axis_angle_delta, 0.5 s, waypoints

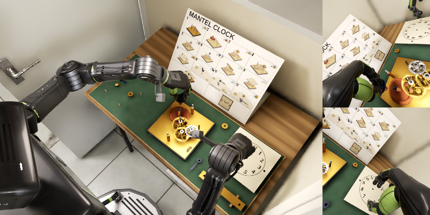R 497 -254 133, 0 -1 -100, 100 0 0, 42, tips 15 18 124, 24 75 125, 6 75 125, -10 40 66, -21 39 60. L 557 24 127, 1 1 -100, -84 55 0, 5, tips 15 -37 124, 23 -55 125, 6 -57 125, -10 -43 56, -22 -42 51. Base. Camera 153 -343 1007, 32 39 -87, 68 -73 -8

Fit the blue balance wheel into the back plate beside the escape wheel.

right position: 0.0 -0.1 0.0; gripper: 4.2; thumb: 0.0 0.0 0.0; index: 0.0 0.0 0.0; middle: 0.0 0.0 0.0; ring: 0.0 0.0 -0.1; little: 0.0 -0.1 -0.1
left position: -2.4 -11.6 0.7; rotation: -0.03 0.01 -1.00 16.3; gripper: 0.0; thumb: -0.1 -1.1 -0.3; index: -0.1 0.3 -0.2; middle: 0.0 0.8 -0.4; ring: 0.0 0.1 0.0; little: 0.0 0.0 0.0
base: 0.0 0.0 0.0
